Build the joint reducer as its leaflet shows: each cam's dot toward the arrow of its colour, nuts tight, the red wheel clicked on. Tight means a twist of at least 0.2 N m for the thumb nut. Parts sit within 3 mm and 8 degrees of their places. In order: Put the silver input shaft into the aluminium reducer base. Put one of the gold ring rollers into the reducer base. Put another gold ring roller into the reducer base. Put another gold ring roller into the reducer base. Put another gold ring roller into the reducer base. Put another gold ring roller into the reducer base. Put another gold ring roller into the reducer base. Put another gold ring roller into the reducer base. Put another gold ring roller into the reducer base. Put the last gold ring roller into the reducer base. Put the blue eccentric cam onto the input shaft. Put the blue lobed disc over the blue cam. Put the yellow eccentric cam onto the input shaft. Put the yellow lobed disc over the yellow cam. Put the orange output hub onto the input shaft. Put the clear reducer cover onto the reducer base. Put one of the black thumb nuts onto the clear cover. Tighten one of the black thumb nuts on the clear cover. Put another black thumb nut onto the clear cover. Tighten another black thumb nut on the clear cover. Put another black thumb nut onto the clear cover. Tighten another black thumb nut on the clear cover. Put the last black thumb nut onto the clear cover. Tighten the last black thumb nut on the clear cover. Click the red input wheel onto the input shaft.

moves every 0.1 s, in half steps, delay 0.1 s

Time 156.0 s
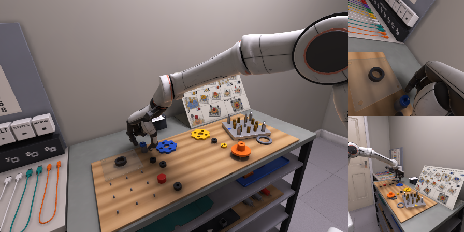C525 R457606408497600502412496548067t522509677i519631679m509562599r486559586l470557577e561511326

Rt500476498m500500506l500498508
Rt503490498i501507498r500499506
hold
hold
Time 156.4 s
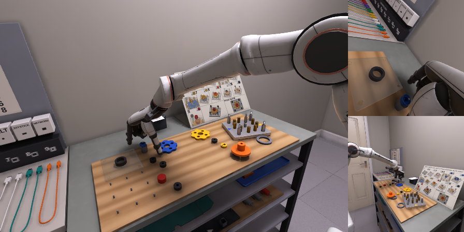C525 R457605408497600503412496548099t521485675i522647677m509562605r486557593l470555584e561511326

R502494501497514501500t500507501i500493501
R502490501495526503500t500513502i500489502
R503488499494530505500t500516501i500487501
R503488499494530505500t500513500i500488500
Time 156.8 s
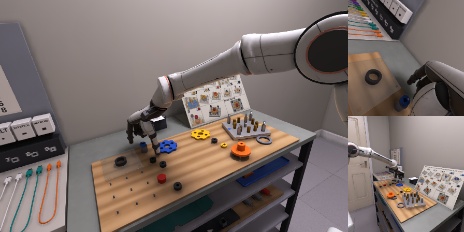C525 R457604408495600500421496561082t522497677i522637678m509562605r486557594l470555584e562510324

R504488499493532502500t500510500i500489500
R504490499493532502500t500511500i500488500
R503490499495530503500t500513500i500488500
R503490499495530503500t500511500i500488500
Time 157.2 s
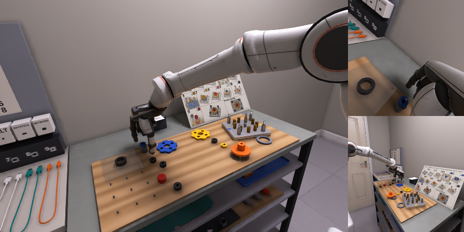C525 R457602408491600496438498578059t522511677i522621678m509562605r486557594l470555584e562509322

R504488499495530503500t500510500i500488500
R504488499495528503500t500510500i500488500
R503492499497518501500t500509500i500488500
Rt500509500i500488500
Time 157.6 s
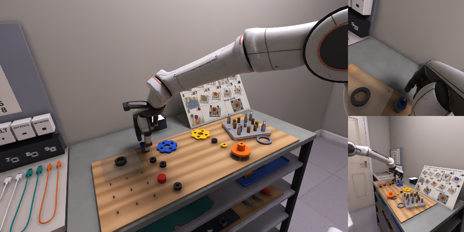C525 R458600408488599494454500589039t522523677i522606678m509562605r486557594l470555584e561508320

R502498501t500509500i500489500
Rt500510500i500495500
Rt500500499
Rt500504499i500494499m500500498r500500498l501501498
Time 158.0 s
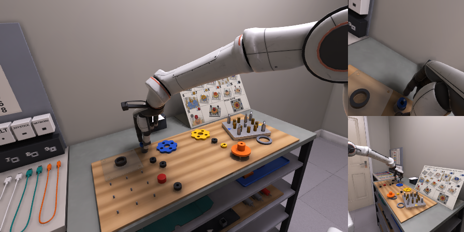C525 R458600408489599495454500589025t522533677i522598678m509562605r486557594l470555584e561508321

Rt499502500i499498500m499500500r500500501l501500500
Rr500500501
Rt500503500r500500501l500500501
Ri500498500m500500501
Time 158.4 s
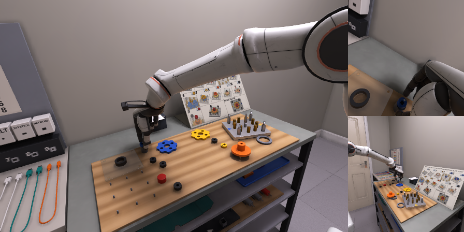C525 R458600408489599495454500589022t521536676i521596678m508561605r486557594l470555584e561508321

Rt501505499i501493499m500500497r500500497l500501498
Rt501500500i500498499m500500501r500500499l501500500
Rt500501501i499501500r500500501l500500501
hold
Ri499499500r500500501
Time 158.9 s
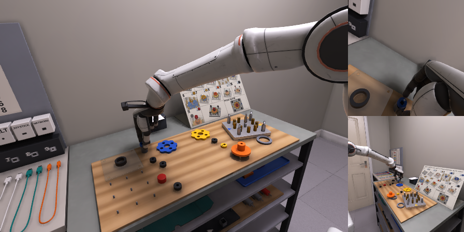C525 R458600408489599495454500589019t522537677i522594678m509561605r486557594l470556584e561508321

R500498500498508499500t500507500i501492500
R499498502498514499500t500512500i501488500
Rt500504499i500498499m500501499r500500499l501500499
R501496498t500507498i500495498m500500497r500500497l501500497
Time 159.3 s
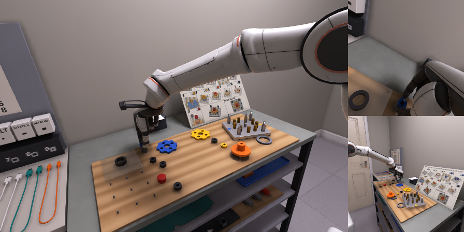C525 R457600408489599494460501592010t521543678i522587679m509561606r486557594l469556585e560509321

R501490498t501510497i501493497m500499495r500500496l501501496
R503480499t501509498m500500495r500500496
R511464504500494500500m500500495r500500496l501501496
R524452505500488500500m500500495r500500496
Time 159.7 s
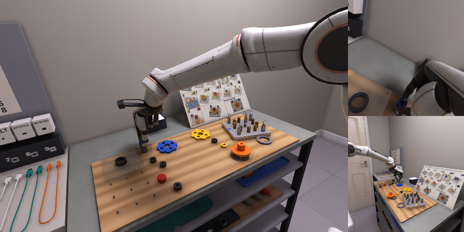C525 R457598408489599494459500591009t522545676i522587677m509562601r486557590l470557581e561508320

R543448511500476500500m500500496r500500496l501501497
R560454515500468500500m500500496r500501496l500501497
R576464519499464502500m500500496r500501496l500501497
R583472522497462501500
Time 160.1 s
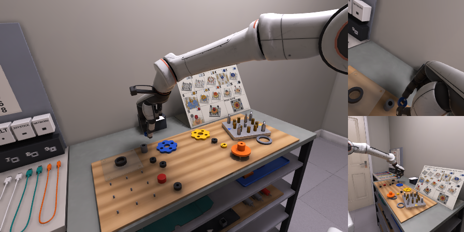C525 R467588411490599493443500582009t522545676i522587677m509562596r486558585l470558577e570504319

R587478523498464499500m500500496r499501496l500501497
R591482524498464499500
R595482525497464501500m500501497r499501497l500501497
R599486527497462501500m500502498r500502498
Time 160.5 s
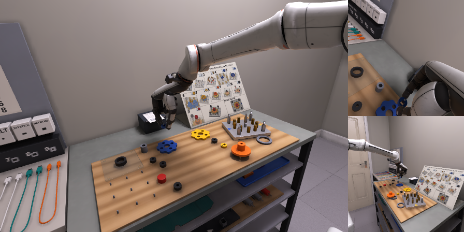C525 R486583416493599491422500563009t522545676i522587677m509562591r486558581l469559573e578503320

R599488525498462499500
R599490525498464499500
R603490526498464499500
R601492525496464499500
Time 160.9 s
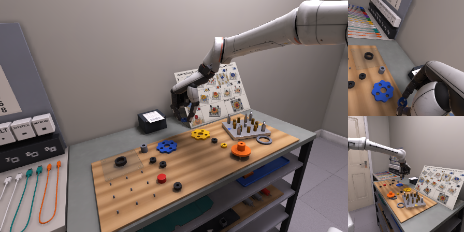C525 R507581421495599489408499539010t522545676i522588677m509564589r486560579l469559572e583504326

R601494525496462499500
R605496527497462497500
R604496524497464497500
R600496523497464497500
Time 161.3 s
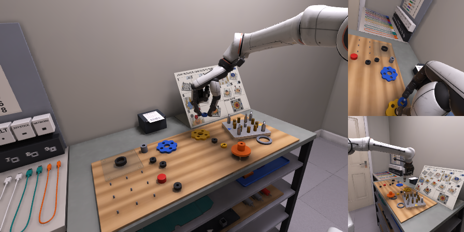C525 R529579427498599489401499512010t522545676i522588677m509564589r486560579l469559572e587508336

R599498525497462497500
R601500525497462497500
R598504522495464496500
R592506520495464496500
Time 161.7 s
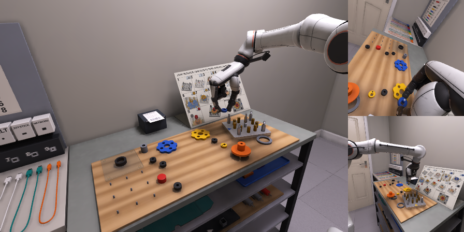C525 R551579432501599489401499485010t522545676i522588677m509564589r486560579l469559572e592516348

R586512521497464497500
R574516517497468497500
R557522512497478497500
R538526506497488497500
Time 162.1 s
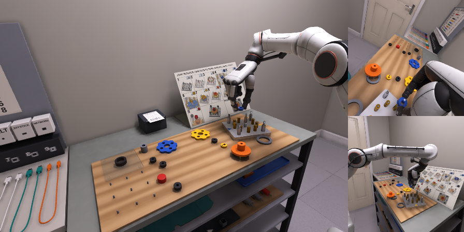C525 R568581437504599489408499461010t522545676i522588677m509564589r486560579l469559572e596527359

R519518500497494497500
hold
hold
hold
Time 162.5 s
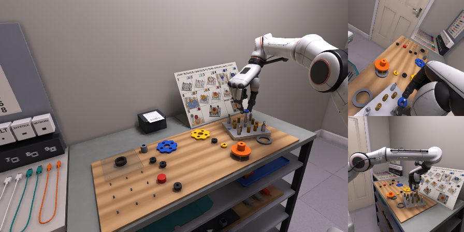C525 R572584437505599488409499458010t522545676i522588677m509564589r486560579l469559572e597529360

R501500498
hold
hold
R499498496
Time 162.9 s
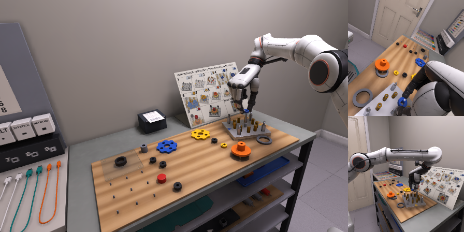C525 R572584437505599488409500458010t522545676i522588677m509564589r486560579l469559572e596529361

hold
R499498497
hold
hold
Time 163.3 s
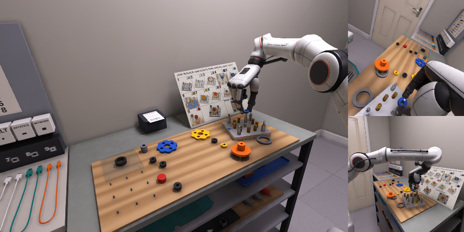C525 R572585437505599488409500458010t522545676i522588677m509564589r486560579l469559572e596529360

R501502498501496498500
R502506501501492498500
R500508500
R501510498
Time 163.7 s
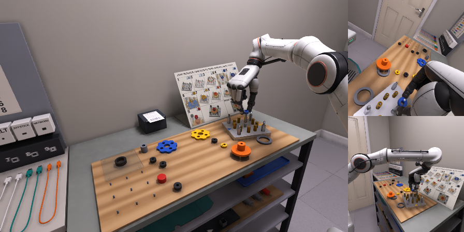C525 R572586438507599488411501455010t522545676i522588677m509564589r486560579l469559572e596530362

R499510496
R501512496
R501518498
R500526500
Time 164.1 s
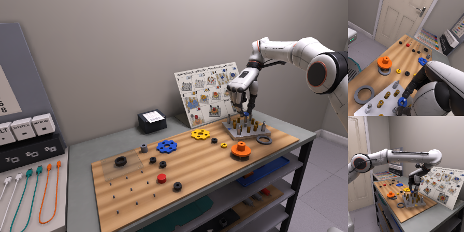C525 R572589437507599488411501455010t522545676i522588677m509564589r486560579l469559572e596530361

R499534497
R499536496
R501528498
R501518498502500501500
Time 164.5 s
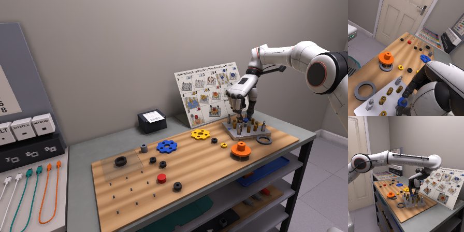C525 R572597437507599488411500455010t522545676i522588677m509564589r486560579l469559572e596530362

R501512498
R501508498
R501508498
R501508498500502500500
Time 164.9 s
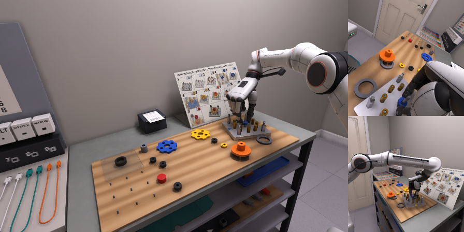C525 R572600437507599488411501455010t522545676i522588677m509564589r486560579l469559572e596530361

R501512498500504500500
R501514498502506501500
R499508497
hold
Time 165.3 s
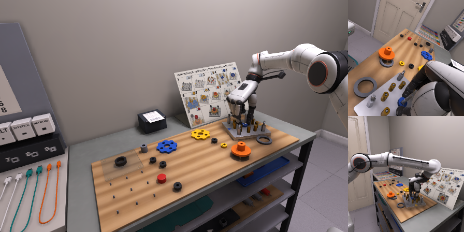C525 R572602437506599488409501458010t522545676i522588677m509564589r486560579l469559572e596529361

R501500498
R501500498500500500500
Rt500506499i500495499r500501500
R499500497t500502500i500498500
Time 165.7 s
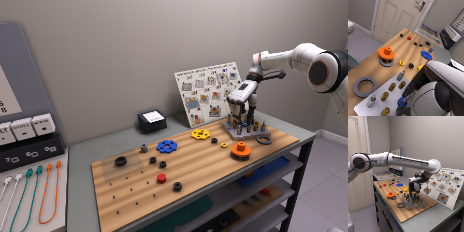C525 R572602437507599488409501458010t522545676i522588678m509564589r486560579l469559572e596529361

R499498497t500499500i500501500r500499500
Rt500498500r500499500
R499496497t500498500i500502500
R499482497t500498500i500503500
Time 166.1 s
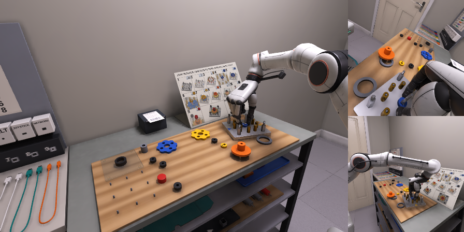C525 R572602437506599488409501458012t521543677i522588678m509564589r486559580l469559572e596529361

R499464497
R499448497t500498500m500499502r500500502l500499502
R501444498i499501500m500501505r500497504
R501464498m500500507r500498508l500499506
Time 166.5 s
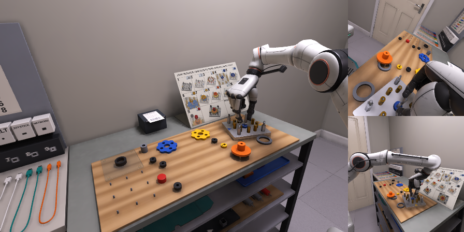C525 R571593437506599489409501458015t521541677i522592678m509563591r486559581l469558573e596529360

Ri499501500m500496508r500499506l502496506
Rm500498509r500500504l501498508
Rr500500503
Rm499502505r500500503l500501504
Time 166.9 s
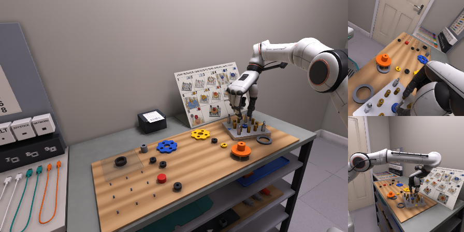C525 R572591438506599488409501458015t521541677i521593678m509561602r486557588l470556582e596529360

Rm499500503l500500503
R499496497m499500503r499500503
Rm500500502r499500503
R499496496r500500503
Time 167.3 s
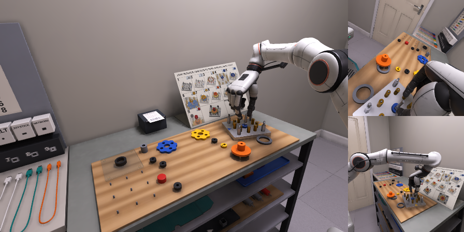C525 R571591438506599488409501458015t521541677i522593678m509561605r486557592l469556584e596529360

R501498496r500500502l501500500
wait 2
Rt500498500i500502501
Rt500486502i499516503
Rt500467503i499533503
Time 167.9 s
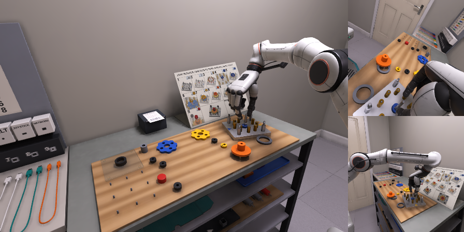C525 R572591437506599488409501458017t521540677i522595679m509562605r486557594l470556585e596529360

Rt500453500i499547498
Rt501462497i501535496
Rt500474495i501523495
Rt500488497
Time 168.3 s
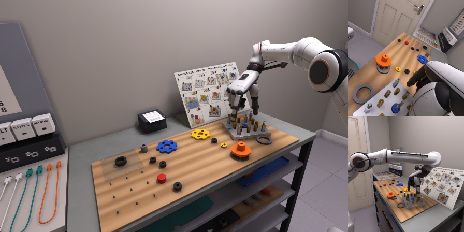C525 R572591437506599488409501458088t522493677i521642678m509562605r486557594l470556585e596529360

Ri500504499
hold
R497486497t500511502i500495502
R493466496500502500500t500512502i500489502
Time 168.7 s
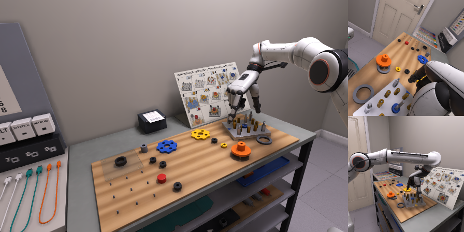C525 R571591437506599488409501458100t521484675i521648676m509562605r486557594l470556585e596529360

R476452490502508501500t500512501i500489502
R450450480504514501500t500510499i500490500
R423460472506518502500t500509500i500489500
R408478467505520504500t500511500i500490500
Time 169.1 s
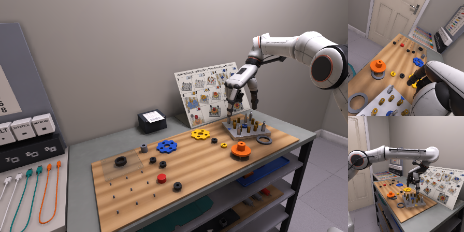C525 R564582435505599489407501464076t521501677i521634678m509562605r486557594l470556585e593522354

R400496465505522506500t500513500i500489500
R400508465506520506500t500511500i500489500
R396516463508520507500t500510500i500490500
R398520464506520506500t500508497i500489495
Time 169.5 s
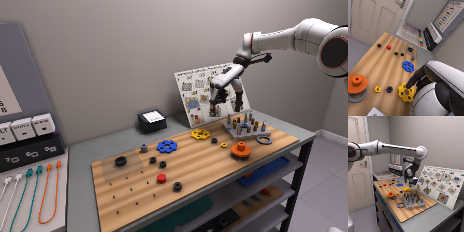C525 R542582428502600492402500479055t521514677i521620678m509562605r486557594l470556585e588512342

R402524465506520506500t500509491i500489488
R404526466506518506500t500510485i501488481
R402528465508518509500t501507486i502489483
R400530465508518509500t500503492i502489490
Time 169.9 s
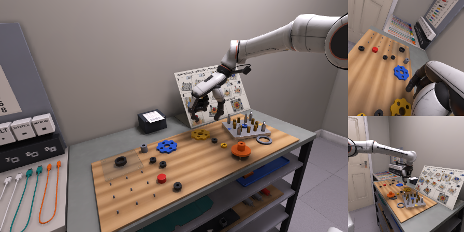C525 R520588421499600494400498493035t522527665i522604663m509562605r486557594l470556585e583508334

R404532466506520506500t502506492i501497497
R404536466506520506500t501506494i500496500
R415538469506518508500t501509495i500497500
R427540473506516508500t499498503i500498499
